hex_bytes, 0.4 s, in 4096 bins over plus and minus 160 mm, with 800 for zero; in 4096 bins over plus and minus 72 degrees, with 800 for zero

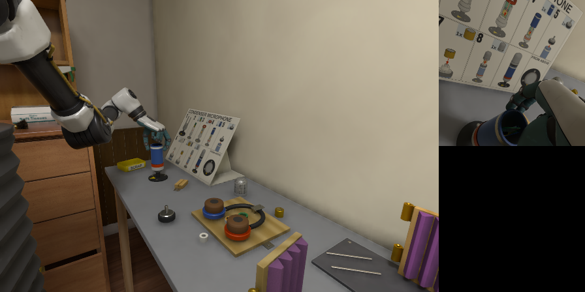R -256 264 950, 0 100 0, 99 0 14, 52, tips 14 13 125, 24 80 126, 6 80 126, -9 43 57, -22 42 51. Base. Camera 402, 0 26 97, 100 -2 0

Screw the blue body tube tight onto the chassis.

7FF8027FC8027F831672280080080080080080080D7FB7F37F57E885C8017DF841800800800
